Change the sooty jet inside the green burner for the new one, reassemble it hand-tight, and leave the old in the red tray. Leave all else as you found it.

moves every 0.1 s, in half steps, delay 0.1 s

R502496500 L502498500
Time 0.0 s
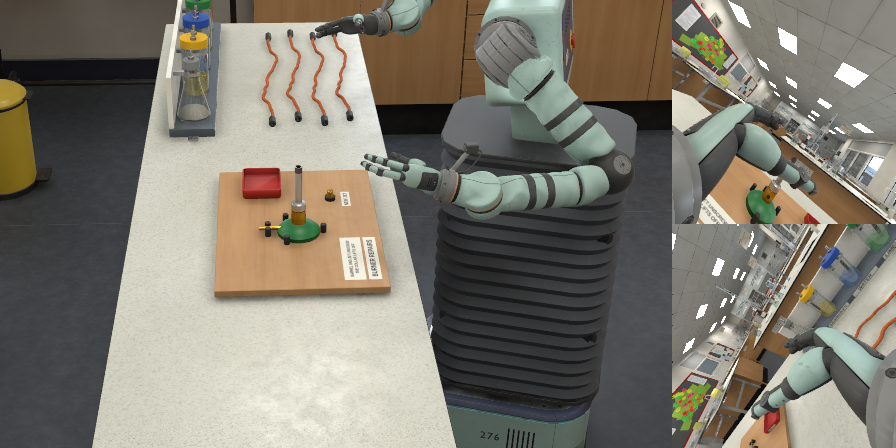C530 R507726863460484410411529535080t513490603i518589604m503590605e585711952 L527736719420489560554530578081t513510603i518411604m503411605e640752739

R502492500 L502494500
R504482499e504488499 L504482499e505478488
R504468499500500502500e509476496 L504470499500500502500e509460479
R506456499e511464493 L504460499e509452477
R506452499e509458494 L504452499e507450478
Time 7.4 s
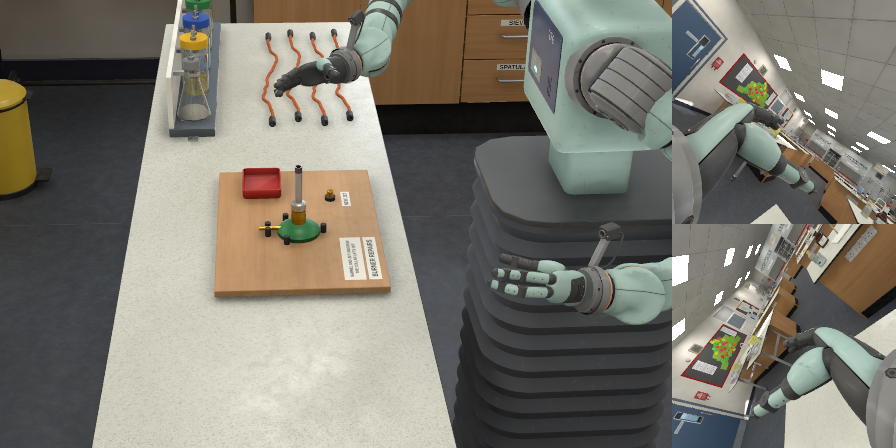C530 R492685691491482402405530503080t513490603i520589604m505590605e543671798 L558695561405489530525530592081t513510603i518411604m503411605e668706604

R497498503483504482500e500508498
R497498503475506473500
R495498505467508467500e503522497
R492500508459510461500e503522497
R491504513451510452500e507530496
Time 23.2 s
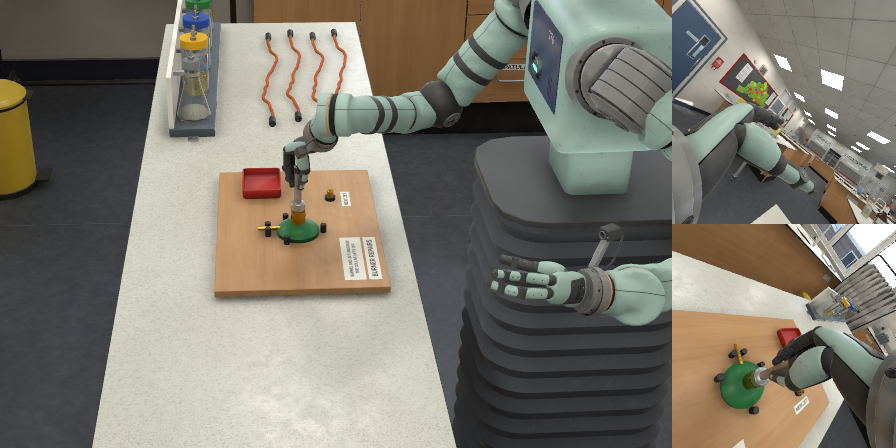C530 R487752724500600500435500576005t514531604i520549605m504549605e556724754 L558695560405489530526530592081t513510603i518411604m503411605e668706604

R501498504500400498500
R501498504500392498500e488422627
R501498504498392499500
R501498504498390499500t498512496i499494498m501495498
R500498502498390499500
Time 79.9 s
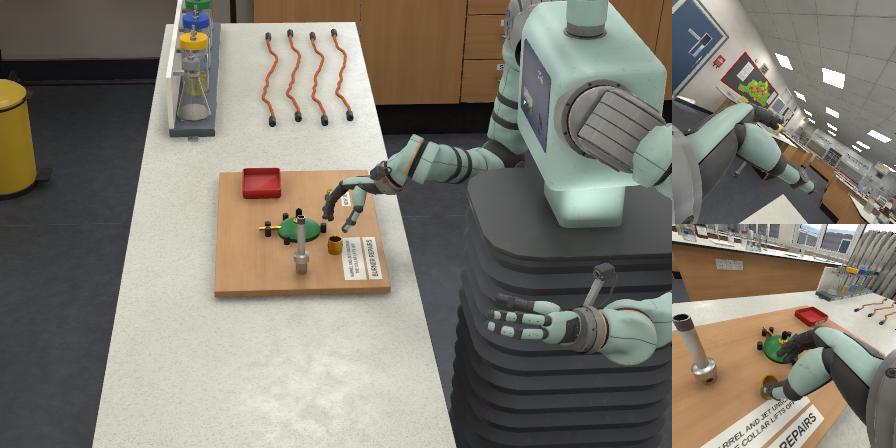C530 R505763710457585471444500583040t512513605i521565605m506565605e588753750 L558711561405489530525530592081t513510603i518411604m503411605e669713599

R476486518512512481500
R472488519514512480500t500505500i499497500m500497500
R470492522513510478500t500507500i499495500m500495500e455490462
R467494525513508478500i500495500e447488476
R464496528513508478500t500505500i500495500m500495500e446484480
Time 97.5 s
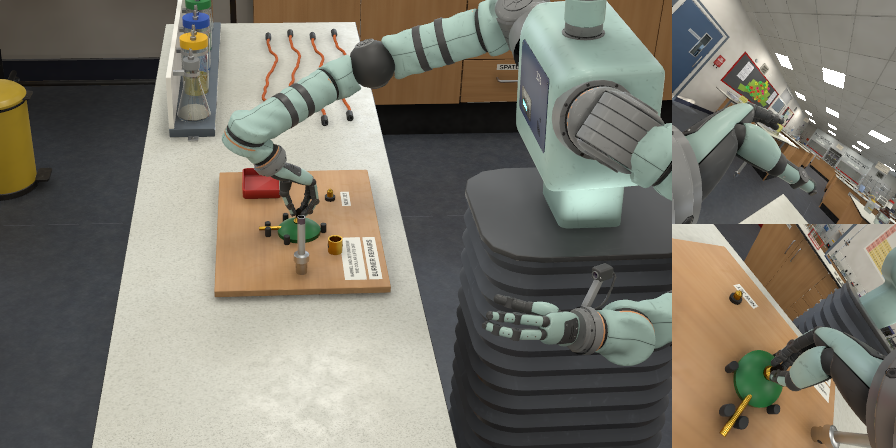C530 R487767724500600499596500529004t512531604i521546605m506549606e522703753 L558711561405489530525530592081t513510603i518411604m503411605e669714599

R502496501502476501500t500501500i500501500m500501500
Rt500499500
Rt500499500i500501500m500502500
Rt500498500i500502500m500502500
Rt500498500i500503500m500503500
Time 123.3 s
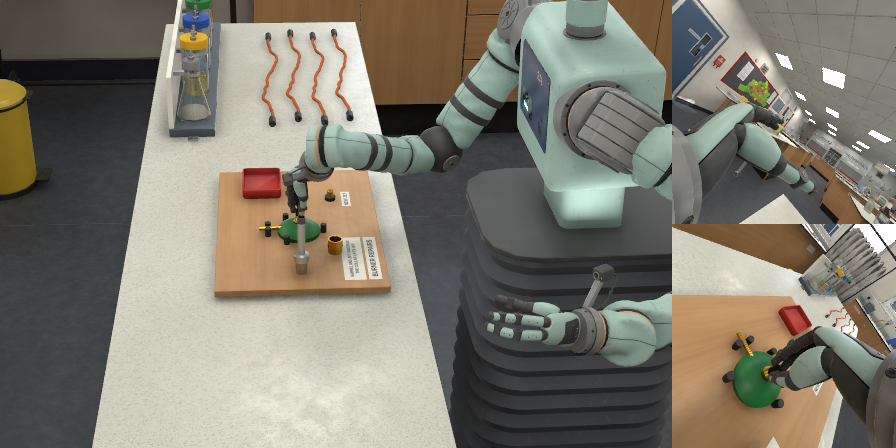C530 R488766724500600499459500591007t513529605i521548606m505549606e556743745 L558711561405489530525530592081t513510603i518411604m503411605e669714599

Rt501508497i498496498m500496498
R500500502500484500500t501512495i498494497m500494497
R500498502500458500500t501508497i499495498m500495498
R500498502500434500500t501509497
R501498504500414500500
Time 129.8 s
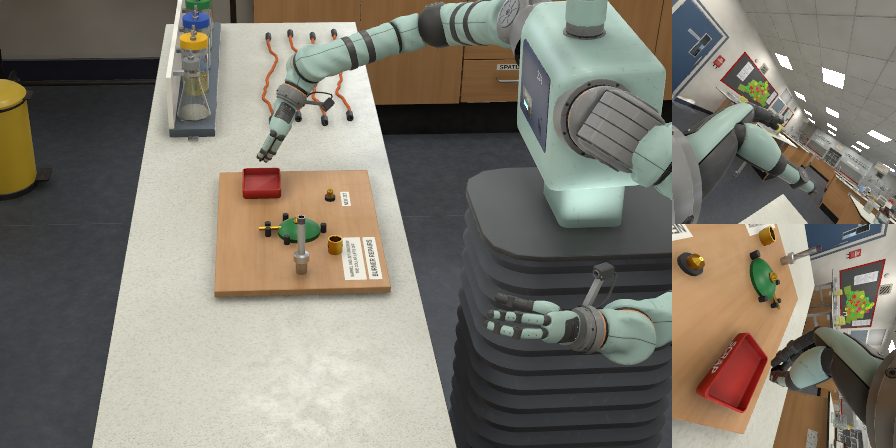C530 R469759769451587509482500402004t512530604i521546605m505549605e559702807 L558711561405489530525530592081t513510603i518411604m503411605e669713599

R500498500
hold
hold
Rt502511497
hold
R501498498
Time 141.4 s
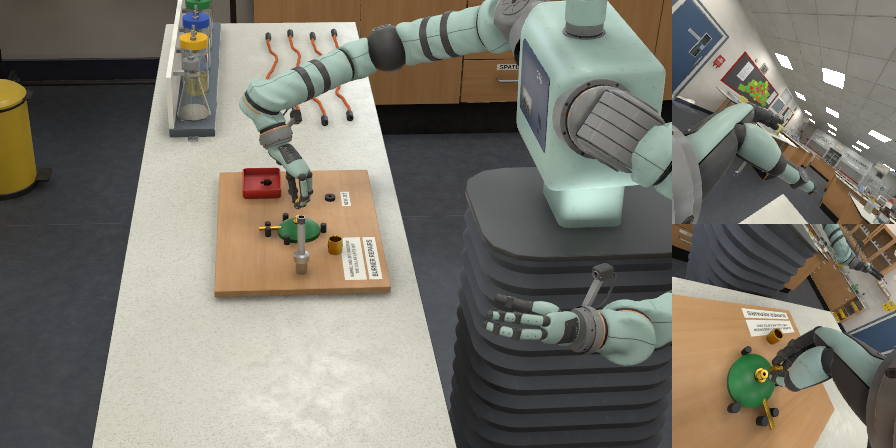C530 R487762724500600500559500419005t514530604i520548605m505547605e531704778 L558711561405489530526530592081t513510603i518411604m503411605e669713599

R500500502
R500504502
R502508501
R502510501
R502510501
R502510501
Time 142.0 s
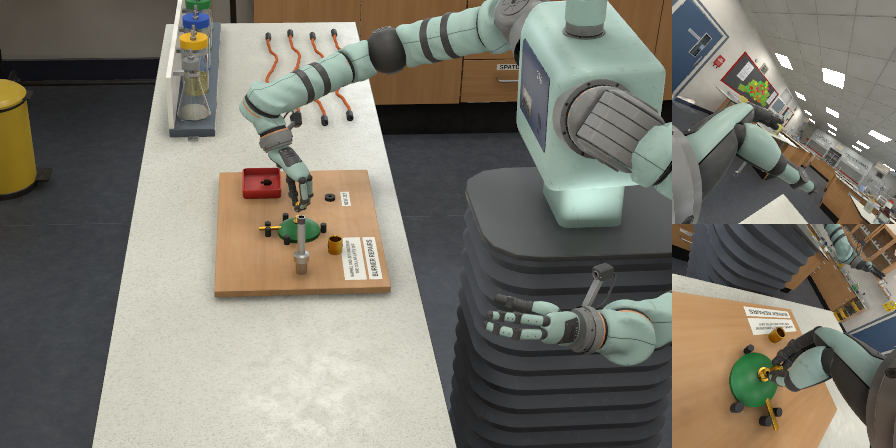C530 R487764725500600500559500419005t514530604i520548605m505547605e531706777 L558711561405489530526530592081t513510603i518411604m503411605e669713599

R502508500
R502506500
hold
R500500502
hold
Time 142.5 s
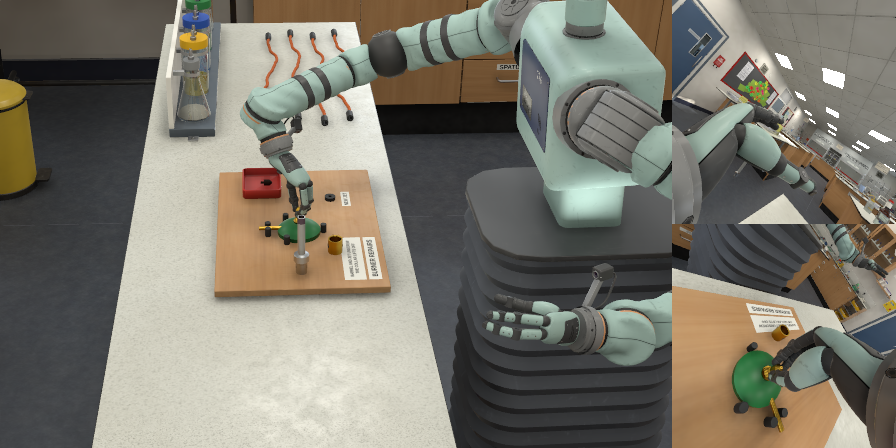C530 R487767724500600500559500419005t514530604i520548605m505547605e532707777 L558711561405489530526530592081t513510603i518411604m503411605e669713599

hold
R500498502500514500500t500510497
R500498502500532500500e513496528
R502498501500554500500
R502498501500576500500
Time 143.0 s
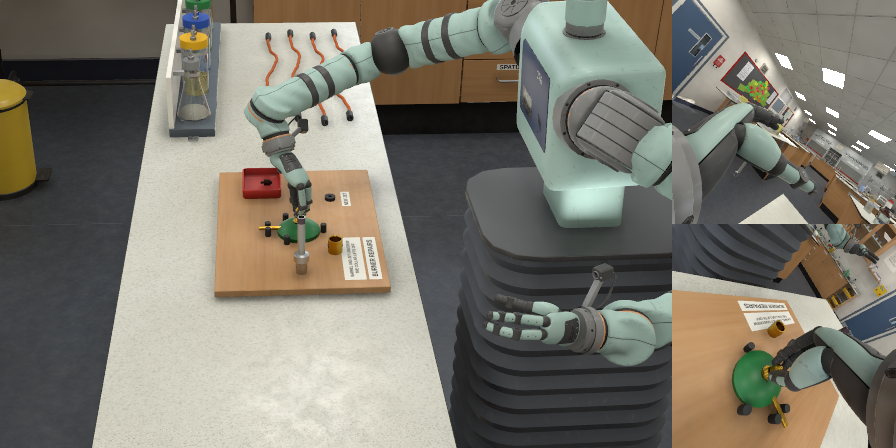C530 R487767724500600501538501407005t513530604i520548605m505547605e535706783 L558711561405489530526530592081t513510603i518411604m503411605e669713599

R502498501500586500500
R502498501499590502500
R502498501500590502500
R502498501500590500500
R504500499498590500500
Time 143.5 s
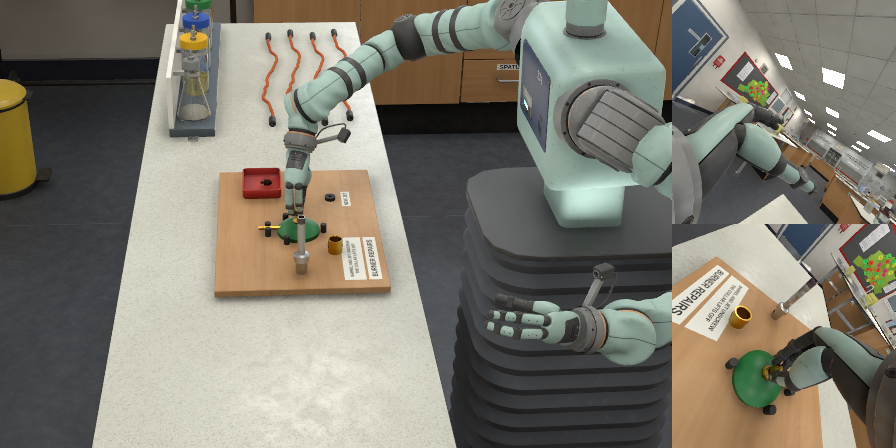C530 R487767725500600502463502407005t513530604i520548605m505547605e543705794 L558711561405489530525530592081t513510603i518411604m503411605e669713599

R503500497498590500500
R503498497498590500500
R501498498498592500500
R500498500500592502500
R500498500500592502500
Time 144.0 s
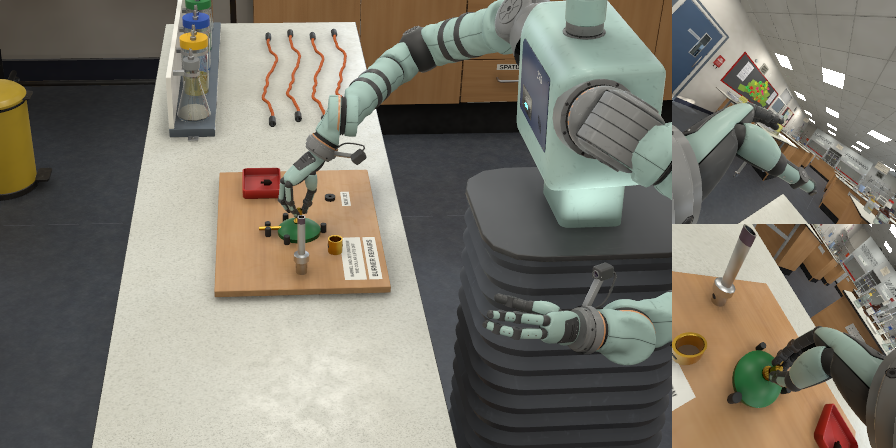C530 R488767724501600500403501476005t513530604i520548605m505548605e549715793 L558711561405489530525530592081t513510603i518411604m503411605e669713599

R500498500500592502500
R500498500502590500500
R500498500502592500500
R500498498502592501500
R500498498502588501500
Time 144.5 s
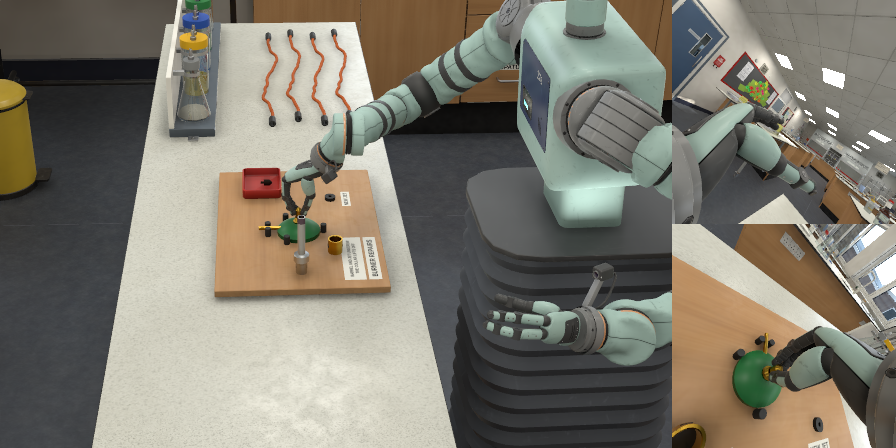C530 R488767724500600499415501552005t513530604i520548605m505548605e549729777 L558711561405489530525530592081t513510603i518411604m503411605e669714599

R500496498500582502500e535568357
R502498500502564500500
R506500501502542500500t501508497i499496498m500496498e525524407
R504498499502520500500t500503499i500499499m500499499
R502498501502506500500t500499500i500501500m500501500
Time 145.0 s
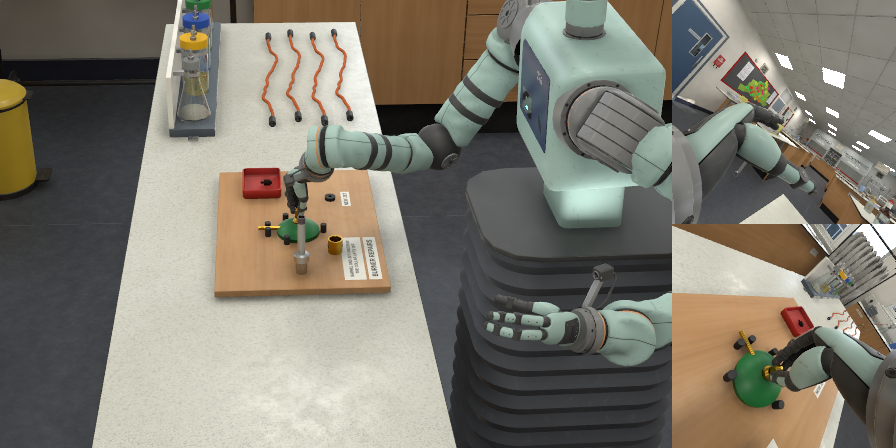C530 R488767724500600499459501591006t513530604i520549605m506549605e556743745 L558711561405489530525530592081t513510603i518411604m503411605e669714599

R502498501t500498500m500501500
Rt500497500i500501500m500501500
Rt500497500i500502500m500502500
Ri499503500m500503500
Rm500503500
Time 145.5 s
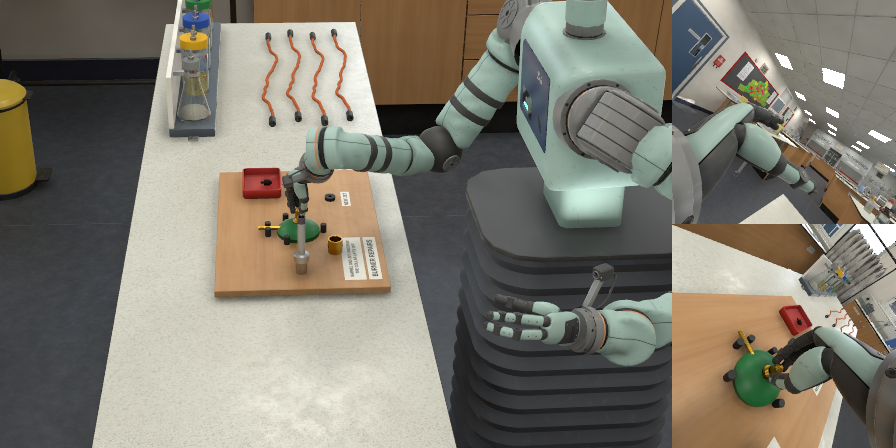C530 R488767724500600500459500591012t512526604i520552606m506551606e556743744 L558711561405489530525530592081t513510603i518411604m503411605e669714599

Ri499502500
hold
hold
R500498502500474500500t500497500i501502500m500503500
R500498502500446500500i501503500e494490584
R501498504498424500500t500497500
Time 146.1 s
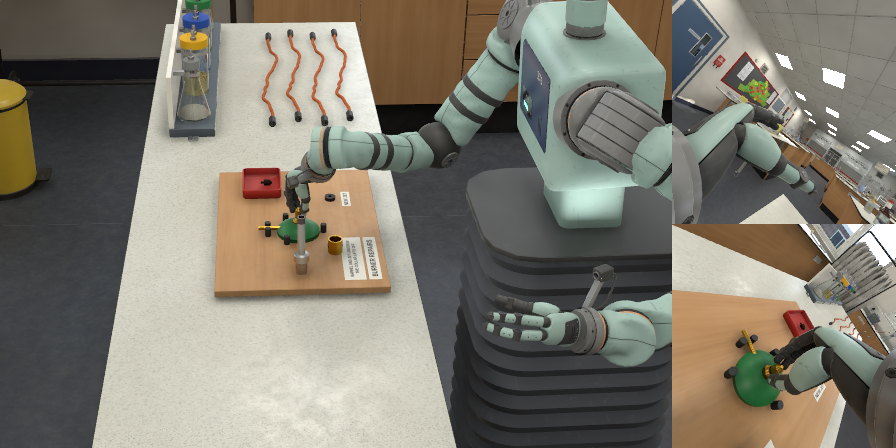C530 R488767724500600501447499585017t512525604i520554606m506554606e556743748 L558711560405489530526530592081t513510603i518411604m503411605e669714599

R501496504498406499500
R503498503500398498500
R503498503500398498500
R500498502498398499500
R500496500498398499500
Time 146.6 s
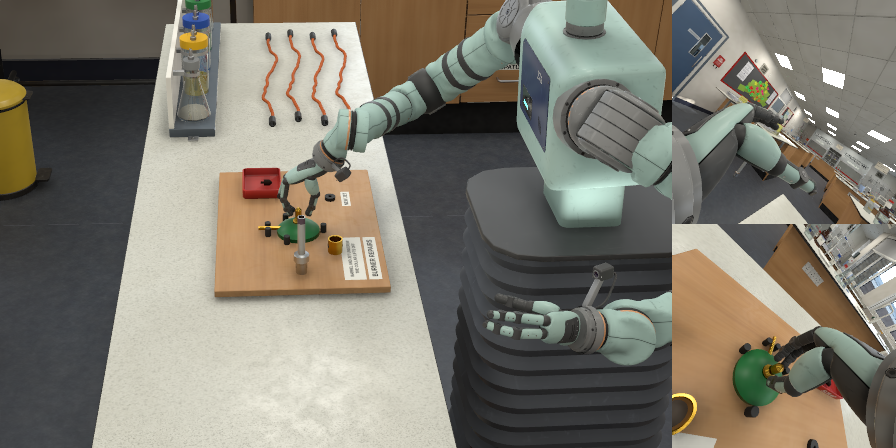C530 R488767724500600501400500501021t512522604i520556606m506556606e552725786 L558711561405489530526530592081t513510603i518411604m503411605e669713599

R500496502498398499500
R500496502498396499500
R500496502498396499500
R499496504498398499500
R495494503498400499500
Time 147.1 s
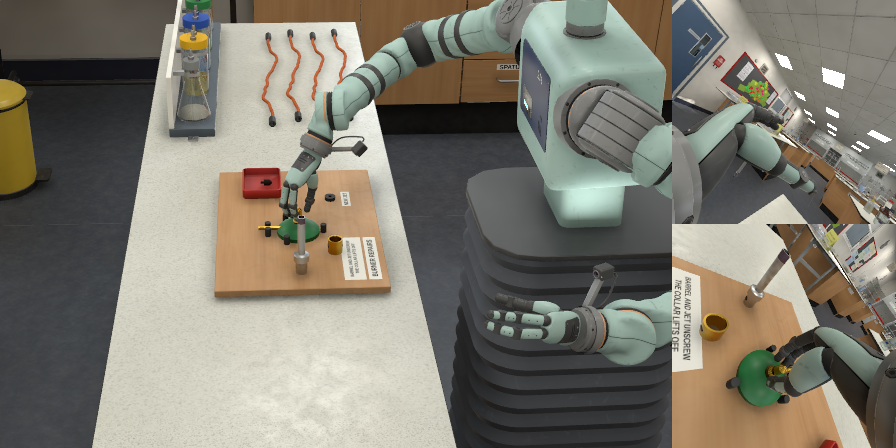C530 R488767725501600502436502423021t512522604i520556606m506556606e549709797 L558711561405489530525530592081t513510603i518411604m503411605e669713599

R494494501498400499500
R498494499498398500500
R500494498498398500500
R500494498498398499500
R500496498500400498500
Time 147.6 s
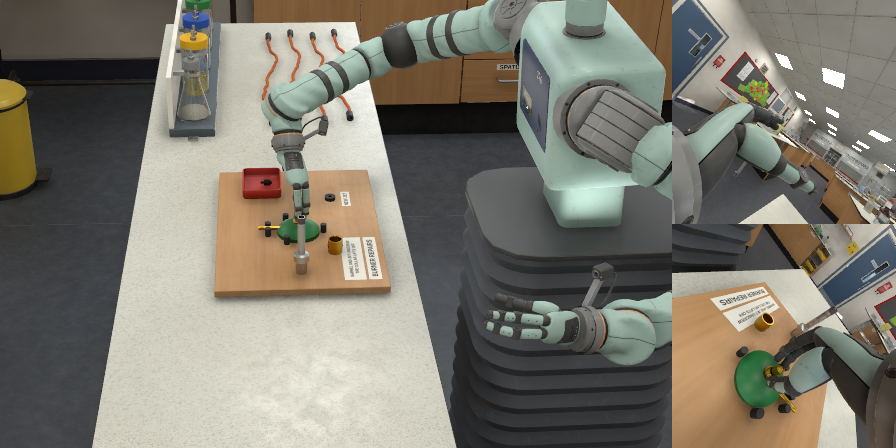C530 R488767725500600500536500407021t512522604i520556606m506556606e536707783 L558711561405489530525530592081t513510603i518411604m503411605e669713599

R500496498502400500500
R500496498502398501500
R500496500502398501500
R500496500502398501500
R500496500502398501500
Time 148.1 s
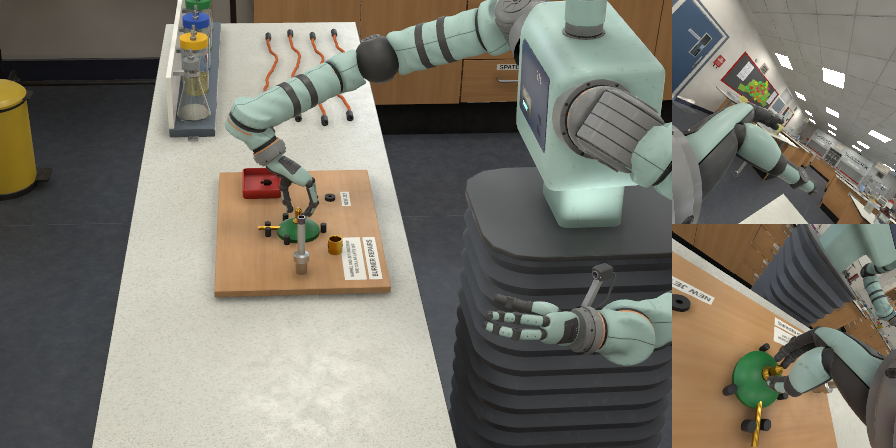C530 R487767724500600499595500468021t512522604i520556606m506556606e526705765 L558711561405489530525530592081t513510603i518411604m503411605e669714599

R500498502502402501500t500503500i500496500m500496500e485486446
R502498501502416501500t500505500i500494500m500494500
R502496501502436501500t500505500i500494500
R500496502502464501500t500505500i500494500m500494500
Rt500504500i500494500m500494500
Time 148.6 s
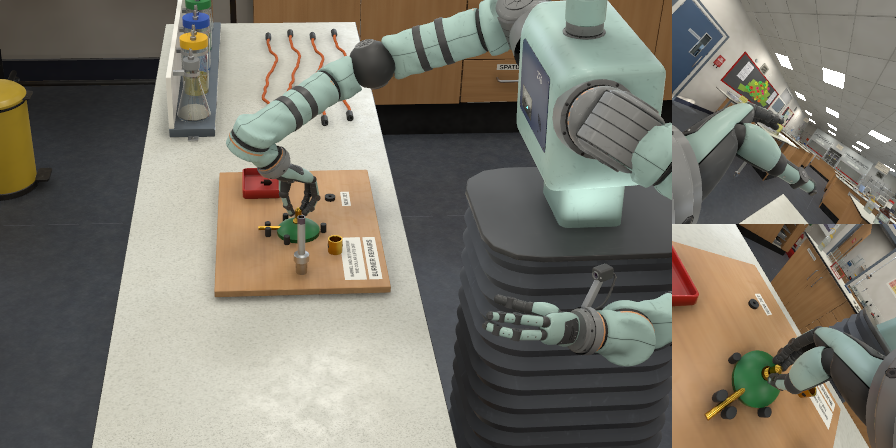C530 R487767724500600499591500542011t513527604i520551606m506551606e522702753 L558711561405489530525530592081t513510603i518411604m503411605e669713599

Rt500504500i500494499m500496499
Rt500501500i499498499
Rt501505498i499497498m499496497
R500498500500504500500t501509496i498496498m499495497
R500498502500526500500t501508497m499496498
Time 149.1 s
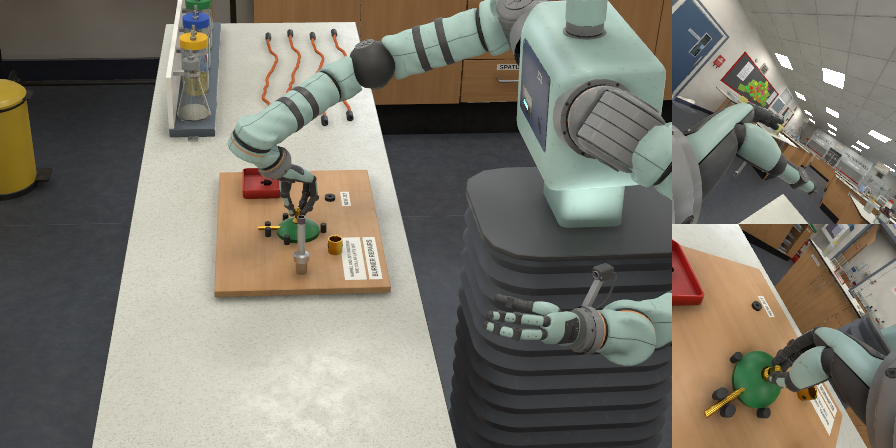C530 R487767724500600500590500544006t513529604i520548605m505548605e522702753 L558711561405489530526530592081t513510603i518411604m503411605e669713599

R502496501500552500500
R502496501500576500500
R500496502500594500500
R501496504498600500500
R503496503498600500500
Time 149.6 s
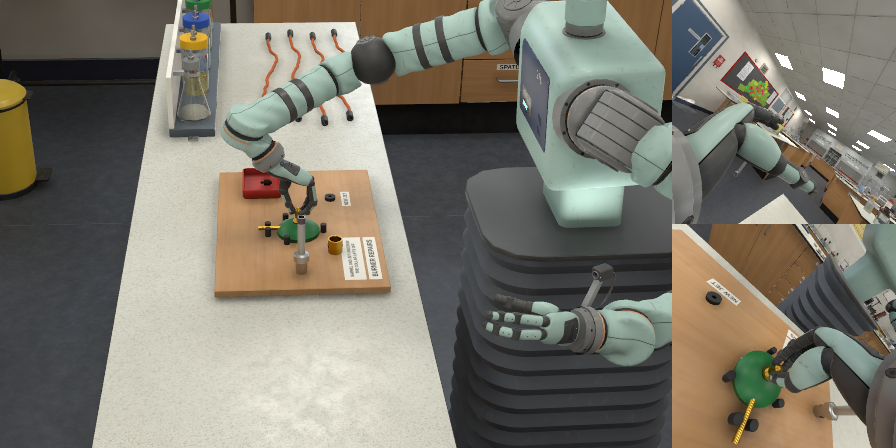C530 R487767724500600501598500479005t513530604i520548605m505547605e523702758 L558711561405489530526530592081t513510603i518411604m503411605e669713599

R502496501498600500500i499495499m500496499
R502496501500600500500t500509497i499494498
R503496503500600500500t500510497m500495498
R503498503499600502500
R502498501499600502500t501510497e552494578
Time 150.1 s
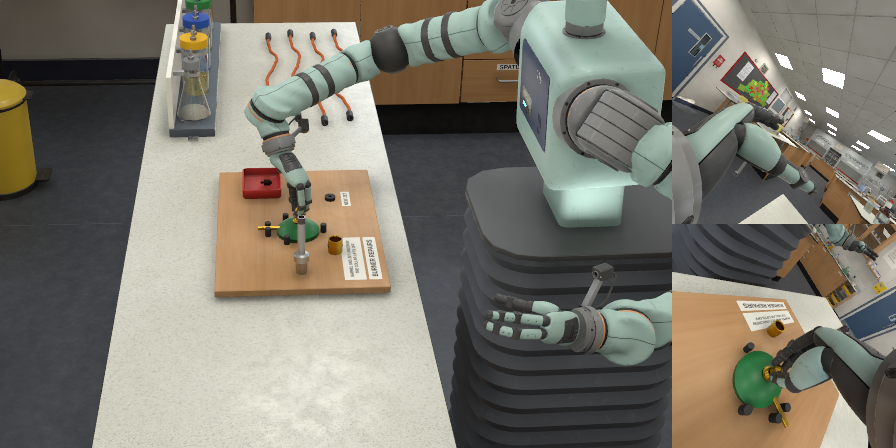C530 R487767725500600501529501404005t512530604i520547605m505547605e536706784 L558711561405489530526530592081t513510603i518411604m503411605e669713599

R504498501498600500500
R505498503500600500500
R505498503500600502500
R504498501500598502500
R506498499498596500500
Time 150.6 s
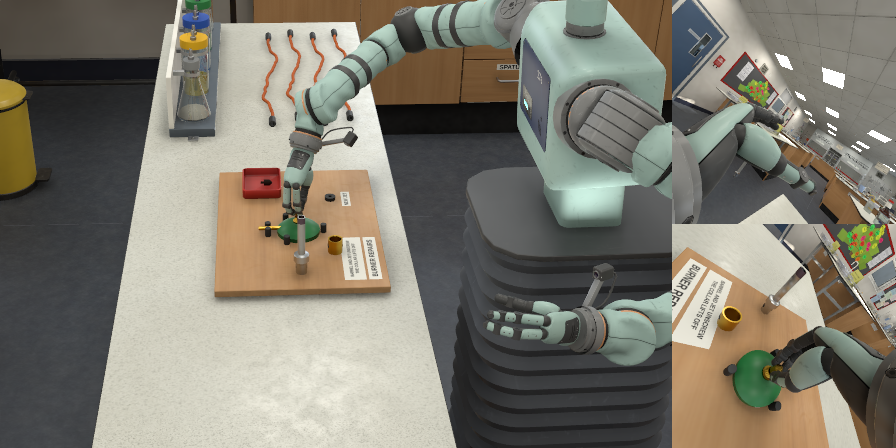C530 R488767725501600501438502422005t512530604i520547605m505547605e545702797 L558711561405489530525530592081t513510603i518411604m503411605e669713599

R503498497499596502500
R501498498500600502500
R500498498500602502500
R500498498502602501500
R500496498502602501500
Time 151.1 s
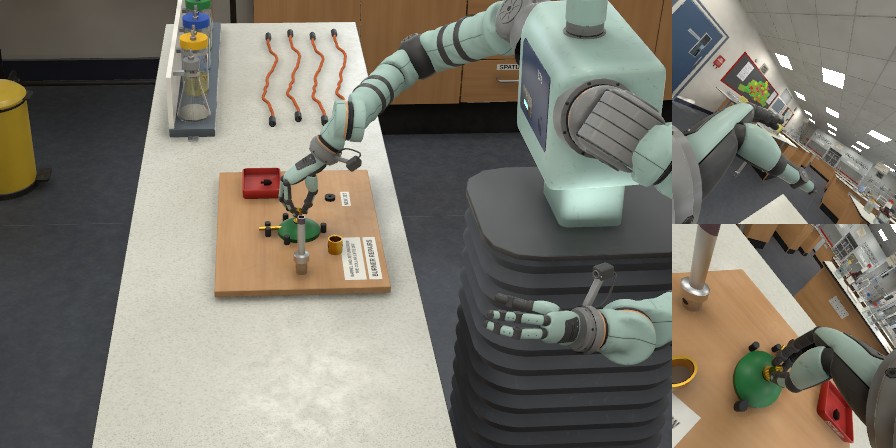C530 R488767724501600499400501496005t512530604i520547605m505548605e548714792 L558711561405489530525530592081t513510603i518411604m503411605e669713599

R500496498502602501500
R500496500502602501500
R500496498502598501500e524586364
R500494498504584501500e543582347
R502496500504566501500t501508498i499496499m500496498e543556356
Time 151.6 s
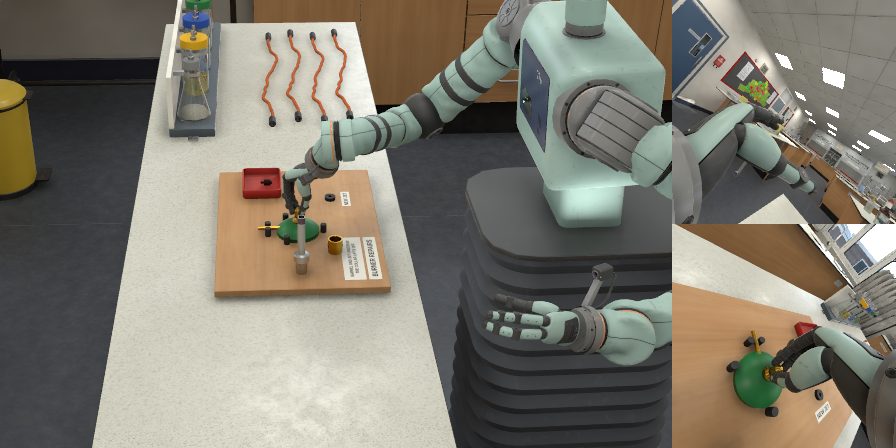C530 R487767724500600498439502579005t512530604i520547605m505548606e549735765 L558711561405489530525530592081t513510603i518411604m503411605e669713599

R504498499504538499500t501503499i500498499m500498499
R506498501t500499500i500501500m500501500
R502498501502502501500t500498500i500501500
Rt500498500i499502500m500501500
Rt500497500i500502500m500502500
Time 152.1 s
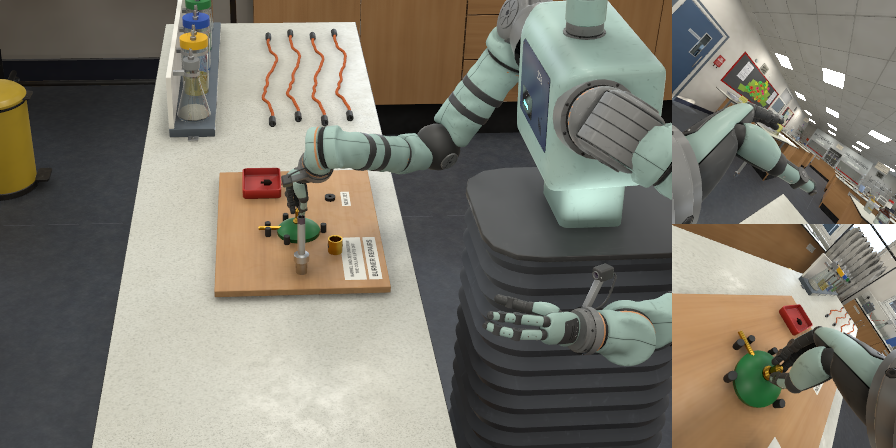C530 R487767724500600500460500592008t511528604i520549606m505549606e555742745 L558711561405489530525530592081t513510603i518411604m503411605e669713599

Ri500503500m500503500
Rt500499500
Ri500502500m500503500
Rt501500500
Rm500501500
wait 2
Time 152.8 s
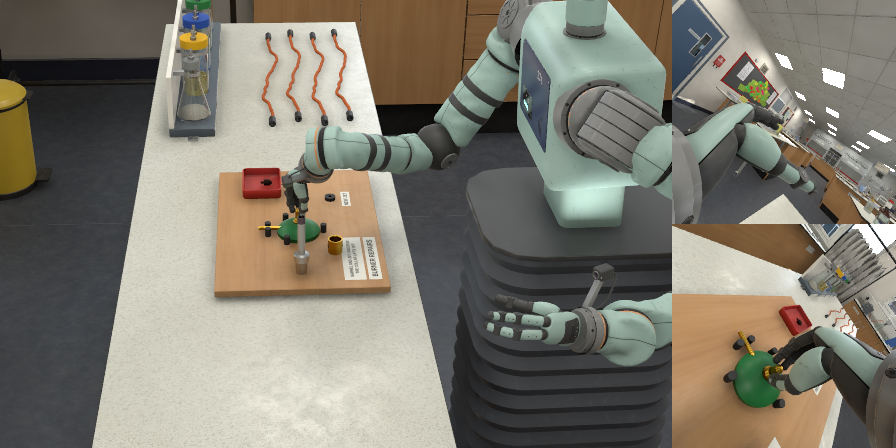C530 R488767724500600500459500591014t512526604i520553606m505553606e555742745 L558711561405489530525530592081t513510603i518411604m503411605e669713599

R500496502500474500500t500496501i500503500m500503500e502500533
R500496502500446500500
R501498504500422500500
R503500505500406498500
R503500505498400499500
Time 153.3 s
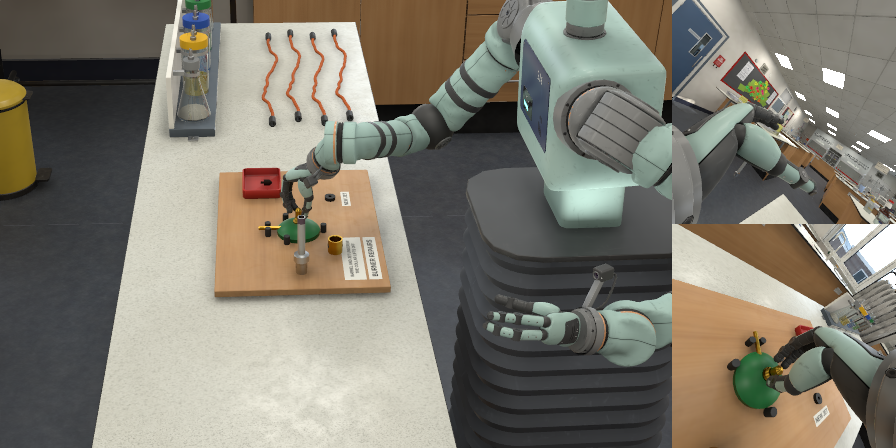C530 R488767724499600501417499556020t512523605i520555606m505556606e552736769 L558711561405489530526530592081t513510603i518411604m503411605e669713599

R503498503497398497500
R500496502500398498500
R500496502498398499500
R500496502498398499500
R500498502498398499500
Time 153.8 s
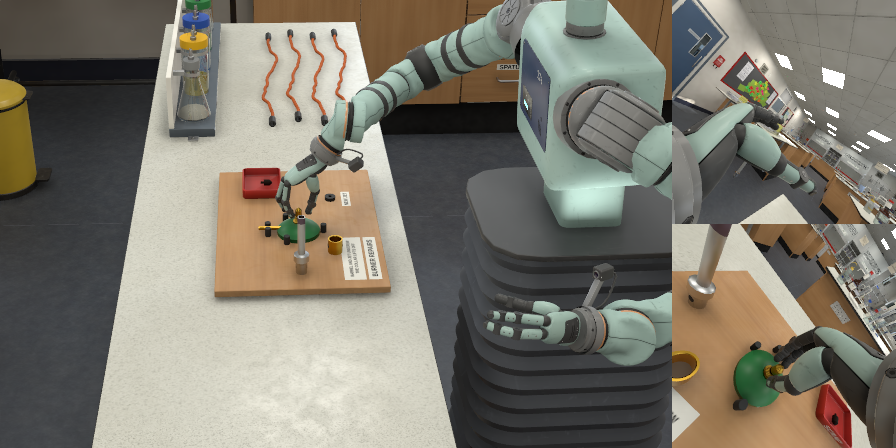C530 R488767724500600501407501463021t512523605i520556606m505556606e551716794 L558711561405489530526530592081t513510603i518411604m503411605e669713599

R499496502498398499500
R497496505498400499500
R495496505498402499500
R494494501498400499500
R498494499498398499500
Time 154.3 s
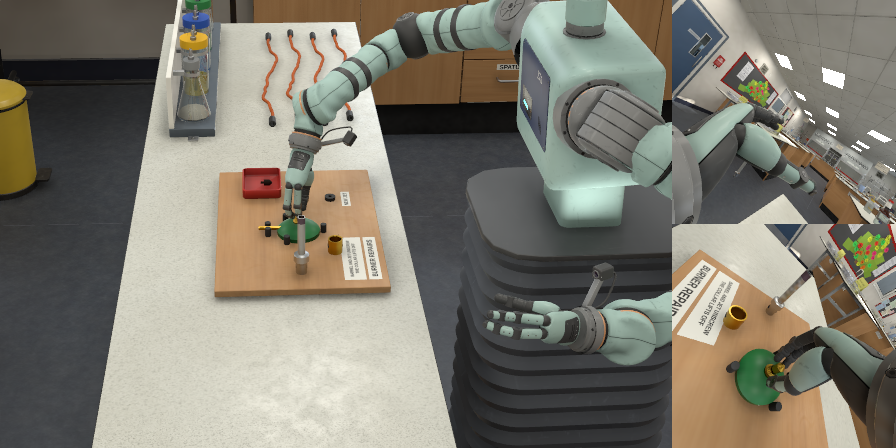C530 R488767725500600501478501403021t512523605i520556606m505556606e543705794 L558711561405489530525530592081t513510603i518411604m503411605e669713599

R500494498498398500500
R500496498498398500500
R500496498500398500500
R500496498502398500500
R500496500502398500500
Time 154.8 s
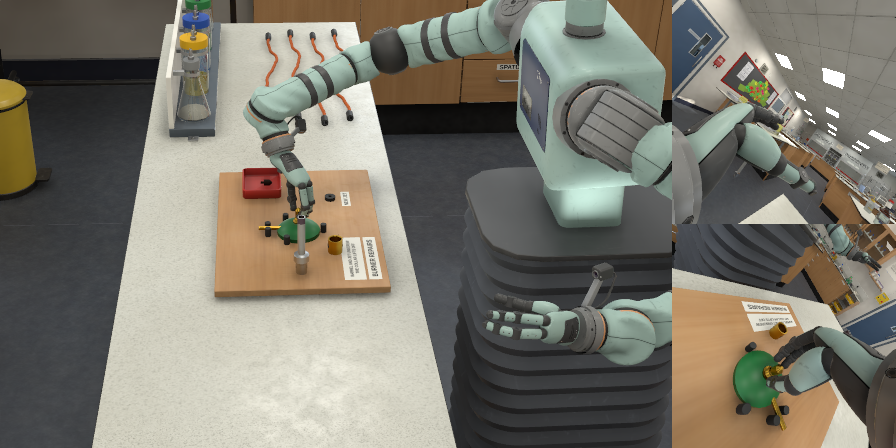C530 R487767724500600499568499427021t512523605i520556606m505556606e530706774 L558711561405489530525530592081t513510603i518411604m503411605e669713599

R500496500502398501500
R502498500502400501500
R502498500504400501500
R500496502504400501500t501505500i500496500m500496500e484486444
R500496502502414501500t501508500i500494500m500494500
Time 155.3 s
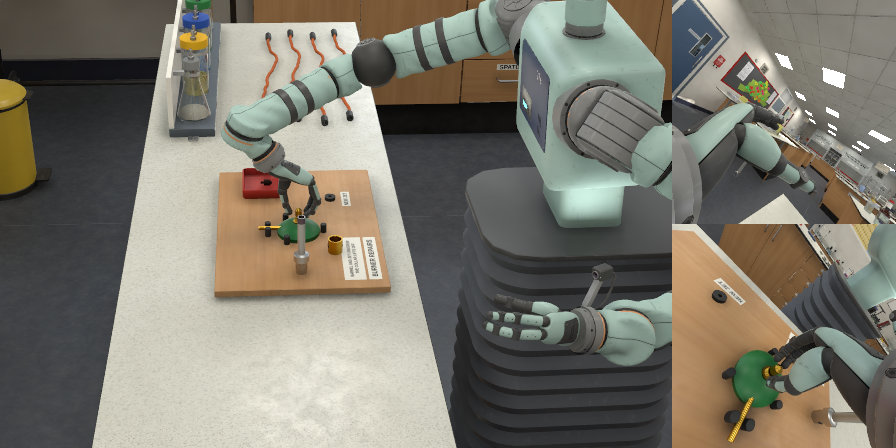C530 R487767724500600499600500505021t512523605i520555606m505556606e523703757 L558711561405489530525530592081t513510603i518411604m503411605e669713599

R502498500502436501500i500494500
R502498501502464501500t500507499i500494499m500494499
Rt500506499i500494499m500494499
Rt500501500i499499500m501494500
Rt500504499i499499500m500499500
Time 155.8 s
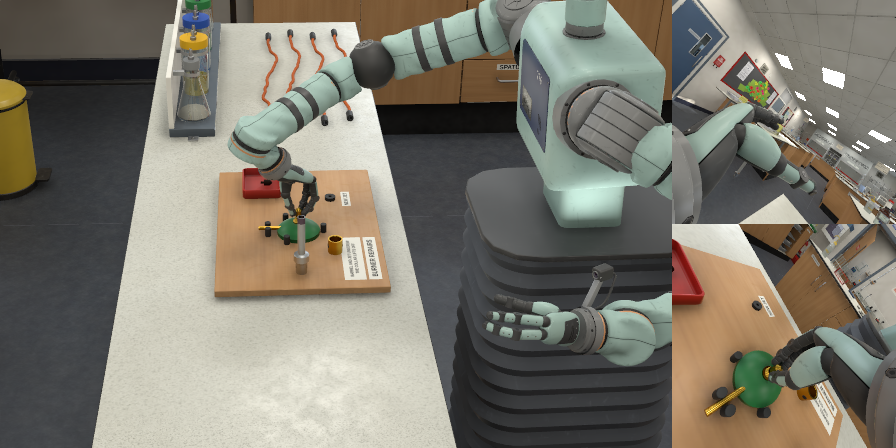C530 R487767724500600500590500544006t513529605i521548605m505548606e522703753 L558711561405489530526530592081t513510603i518411604m503411605e669713599

Rt501509497i499497499m500498498
R500498502500504500500t501512496i499495498m499497497
R500498502500526500500t501510497i499496499m500497498
R502496501500552500500t500508497
R503496503498576500500m500496498
R503496503498594500500i499496498
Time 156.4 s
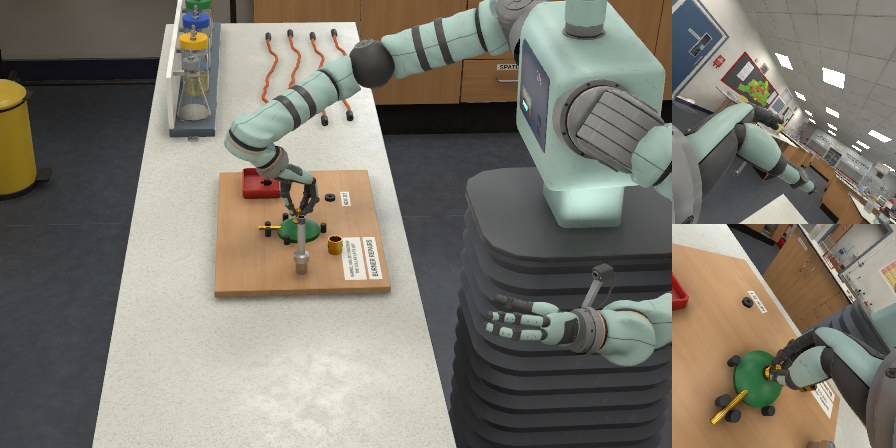C530 R487767724500600500598500517005t513531605i520548606m505549605e522702755 L558711561405489530526530592081t513510603i518411604m503411605e669713599

R501496504500600500500t501509497
R500496502500600500500t502510497i499496498m500495498
R502496501498600500500t502511496i499495498e531506585
R503496503498600500500
R503496503498600500500
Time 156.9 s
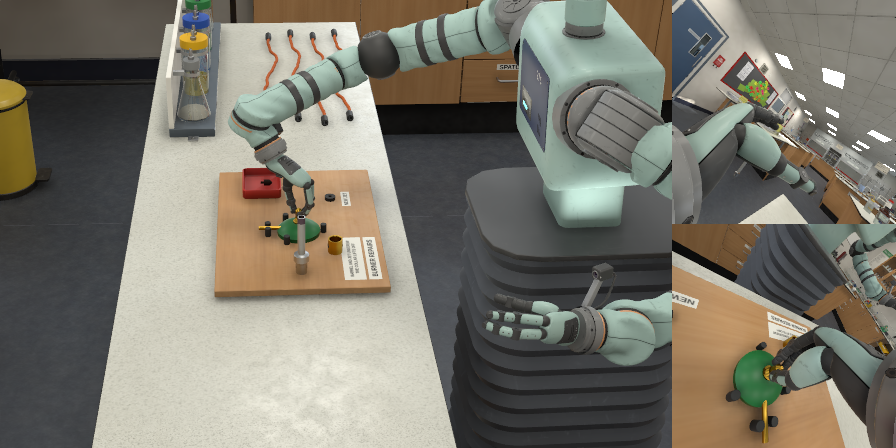C530 R487767724500600501577500436005t513531604i520548605m505549605e527704771 L558711561405489530526530592081t513510603i518411604m503411605e669713599

R502496501498600500500
R504496501500602500500
R504496501500602502500
R502498501500600502500
R504498501499598502500
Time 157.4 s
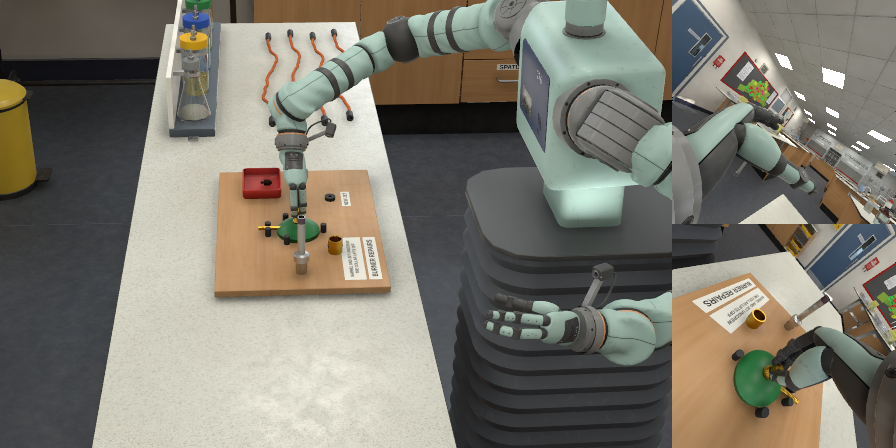C530 R487767725500600502481502402005t513531604i520548605m505549605e542702794 L558711561405489530526530592081t513510603i518411604m503411605e669713599

R506498499498596500500e529508524
R505498497498596500500
R501498498500598502500
R500496498500602502500
R500496498500602502500
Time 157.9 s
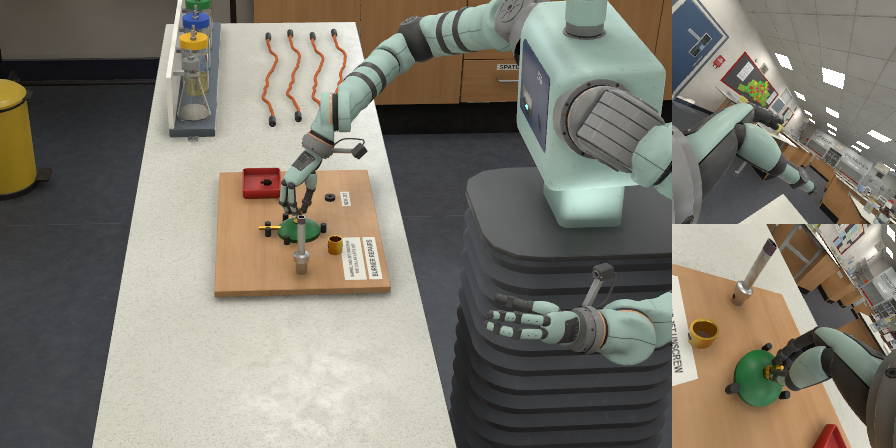C530 R488767724502600500410502457005t513531604i520548605m505549605e549712795 L558711561405489530525530592081t513510603i518411604m503411605e669714599

R500496498500602502500
R500496500502602501500t501510497m499494497
R500496500502602501500
R500496498502602501500e508582383
R498494499504600501500e526586356
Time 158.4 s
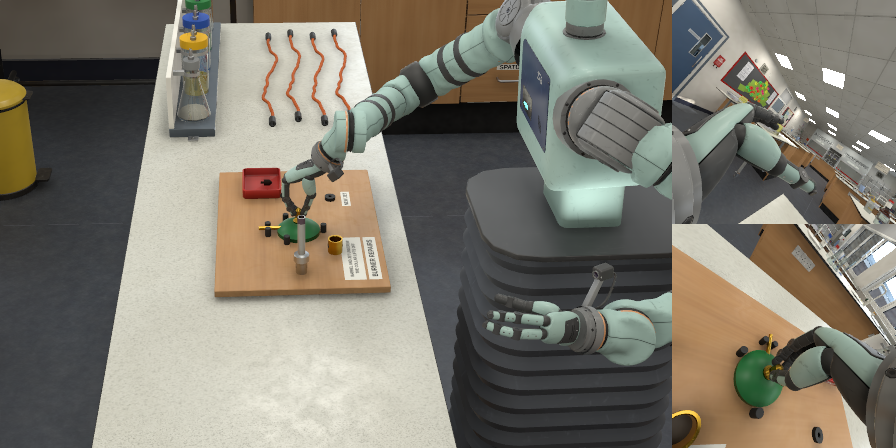C530 R488767724501600498414502552005t513531604i520548605m505549605e549732772 L558711561405489530525530592081t513510603i518411604m503411605e669714599

R500494498504584501500e540574346
R502496500504566501500t501509497i499496499m500496498e541550358
R504498501504540499500t500503499i500499499m500498499
R504498501t500499500i500501500m500501500
Rt500498500i500501500m500501500
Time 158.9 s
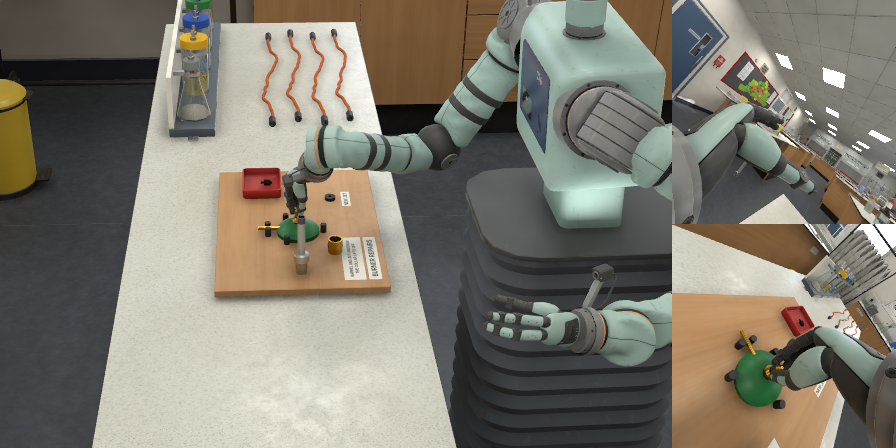C530 R487767724501600499459501591005t513531604i520548605m504549605e556743745 L558711560405489530525530592081t513510603i518411604m503411605e669714599

Rt500498500i500502500m500501500
Rt500498500i500502500m500502500
Rt500498500i500503500
Rt500498500
Rt500498500m500501500
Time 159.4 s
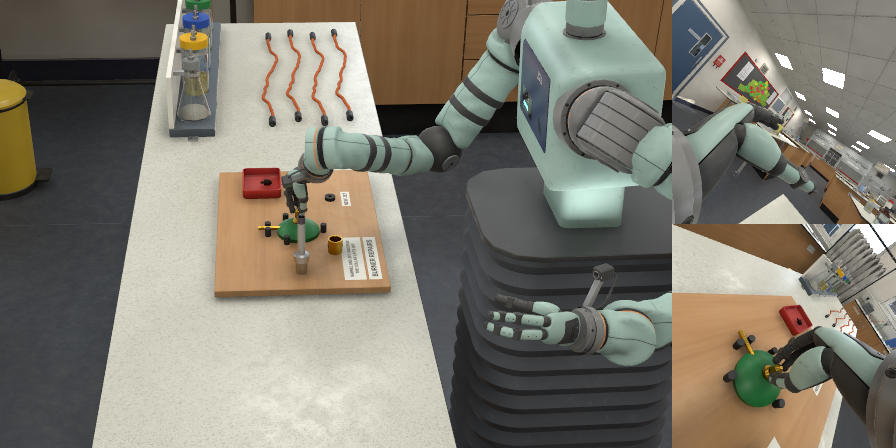C530 R488767724500600500459500591013t512527605i521552605m504552605e556743744 L558711561405489530525530592081t513510603i518411604m503411605e669714599

Rm501501500
Ri499500500
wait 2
R500498502500474500500t500497500i500503500m500503500
R500498502500446500500e498492583
R501498504498424500500m500503500
R503498503498406500500
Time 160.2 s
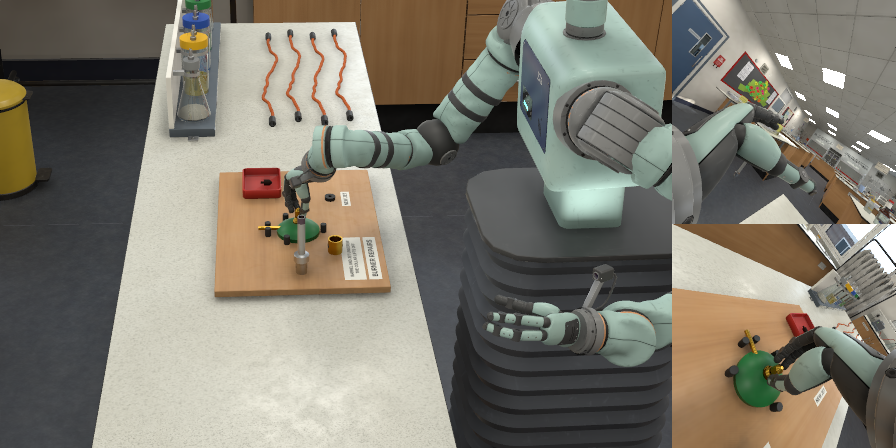C530 R487767724500600500436500577019t512524605i520555605m505555605e554740760 L558711560405489530526530592081t513510603i518411604m503411605e669713599

R503498505500400498500i500501500
R503498503500398498500
R502498501498396499500
R500496502498396499500
R500496502498398499500
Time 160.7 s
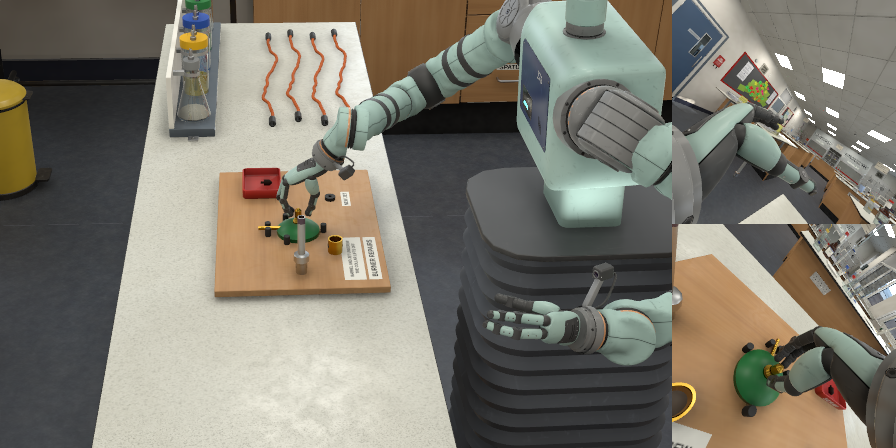C530 R488767724500600501400500491020t512523605i520556605m505556605e552721790 L558711561405489530526530592081t513510603i518411604m503411605e669713599

R500498502498398499500
R501498504498398499500
R497496505498398499500
R495494503498400500500
R496494501498400500500
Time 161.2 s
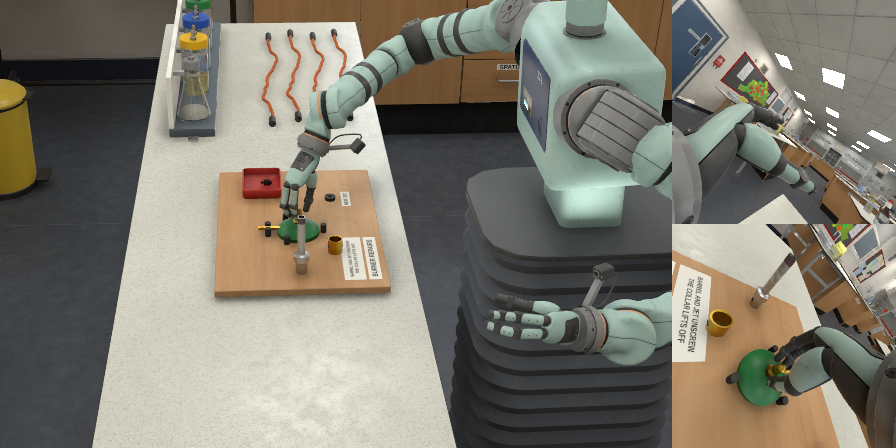C530 R488767725501600501443502418020t512523605i520556605m505556605e547707797 L558711561405489530525530592081t513510603i518411604m503411605e669713599

R498494499498398499500
R498496499498398499500
R500496498498398500500
R500496498500398500500
R500496498502398500500
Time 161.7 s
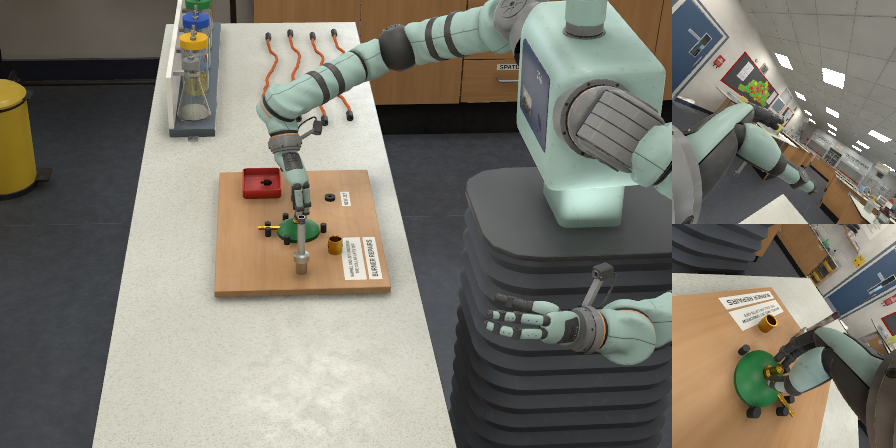C530 R487767725500600499545499410020t512523605i520556605m505556605e533707779 L558711561405489530525530592081t513510603i518411604m503411605e669713599

R500496500502400500500
R500498500502400501500
R502498500502398501500
R502496500504398501500
R500496502504402501500t500503500i500498500m500497500e485486446
